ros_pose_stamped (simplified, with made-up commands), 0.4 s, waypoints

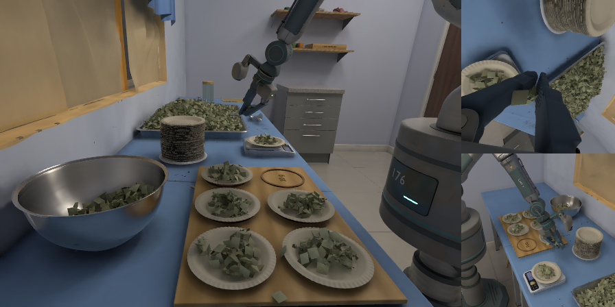R 513 -437 166, 38 -35 -85, 63 -58 52, 4. Base. Camera 617 531 342, -6 -94 -33, -100 5 3
pose: {position: {x: 0.5127, y: -0.4375, z: 0.1656}, orientation: {x: 0.881, y: 0.389, z: 0.109, w: 0.247}}
gripper: {position: 0.0038}
base: {forward: 0.0000, left: 0.0000, turn_left: 0.000}

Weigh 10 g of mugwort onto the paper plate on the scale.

pose: {position: {x: 0.5129, y: -0.4369, z: 0.1664}, orientation: {x: 0.881, y: 0.389, z: 0.108, w: 0.247}}
gripper: {position: 0.0068}
